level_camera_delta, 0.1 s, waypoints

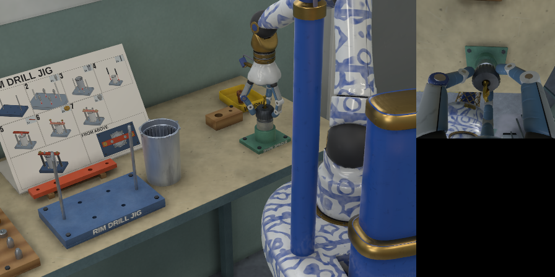R 119 876 1684, 0 100 0, 99 0 13, 50, tips 0 -32 146, 31 11 146, -25 23 146. Base. Camera 982, -2 50 87, 100 5 0

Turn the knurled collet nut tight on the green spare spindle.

R500470500500500500533t500481500i512513500m482503500 B500500500
